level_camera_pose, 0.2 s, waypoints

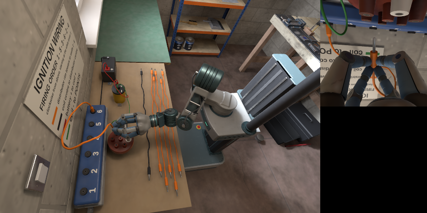R -109 694 323, -97 12 -22, 9 -63 -77, 13, tips 0 -18 155, 19 0 156, 0 13 158, -14 0 158. Base. Camera 1715, 11 83 55, 99 -14 0
R473674331403512478509437423013t500500500i500500500m500500500r500500500 B500500500

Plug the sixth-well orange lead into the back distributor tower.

R470676327402501479515430430000t500516491i472500483m500466476r534500476
